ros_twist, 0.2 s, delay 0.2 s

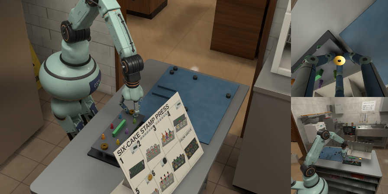R 407 -324 80, 1 -1 -100, 98 18 0, 24, tips 0 -20 146, 17 10 146, -17 10 146. Base. Camera 859 -1611 1211, -23 76 -61, 95 30 2

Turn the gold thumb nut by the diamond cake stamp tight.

twist: {linear: {x: 0.000, y: 0.000, z: 0.000}, angular: {x: 0.00, y: -0.04, z: -1.95}}
gripper: {position: 0.009}
thumb: {thumb_x: 0.000, thumb_y: 0.000, thumb_z: 0.000}
index: {index_x: 0.000, index_y: 0.000, index_z: 0.000}
middle: {middle_x: 0.000, middle_y: 0.000, middle_z: 0.000}
cmd_vel: {linear: {x: 0.000, y: 0.000}, angular: {z: 0.00}}
